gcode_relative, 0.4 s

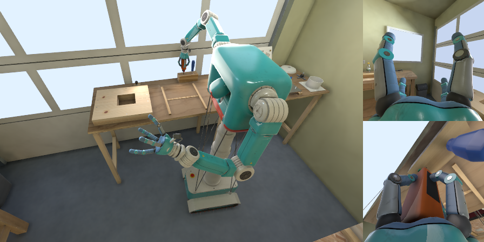R 172 -748 159, 3 -2 -100, -6 100 -3, 35, tips 0 -24 122, 25 0 121, 0 24 121, -23 0 122. L 515 280 420, 83 -24 51, -55 -52 65, 126, tips 0 73 123, 73 0 123, 0 -73 123, -73 0 123. Base. Camera 449 718 910, -13 -70 -70, -99 16 3

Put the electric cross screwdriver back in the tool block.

T1 G91 G1 X1.0 Y-1.0 Z-0.5 A0.0 B0.0 C0.0 S20.0
